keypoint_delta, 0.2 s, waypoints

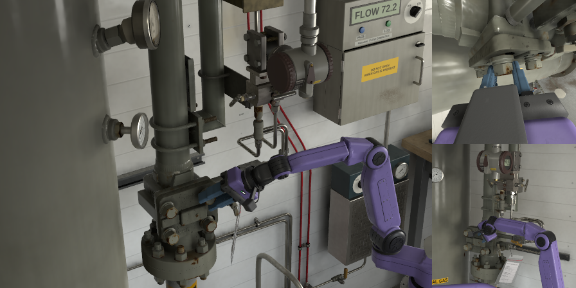R -49 973 1580, -83 53 17, 56 76 33, 33. Camera 2285, -1 46 89, 100 3 0

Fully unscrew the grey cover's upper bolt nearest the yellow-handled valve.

R496506498505506506493491499
